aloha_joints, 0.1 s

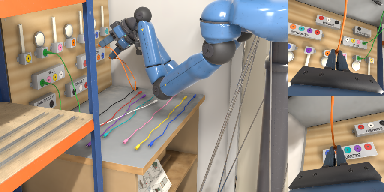R joints 1 41 104 1 -98 -1, 721 -226 227, 72 0 -69, 0 100 0, 11. L joints -30 48 113 -31 -108 12, 639 20 341, 82 9 -56, -11 99 0, 11. Torso joints 491. Base. Camera -216 1583 690, 37 -87 -32, -92 -39 -2
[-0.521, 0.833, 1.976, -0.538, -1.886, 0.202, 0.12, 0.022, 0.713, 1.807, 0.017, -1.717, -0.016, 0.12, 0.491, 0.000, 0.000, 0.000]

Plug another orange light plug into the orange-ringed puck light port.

[-0.524, 0.868, 1.969, -0.478, -1.887, 0.168, 0.00, 0.021, 0.759, 1.705, 0.014, -1.680, -0.018, 0.00, 0.491, 0.000, 0.000, 0.000]
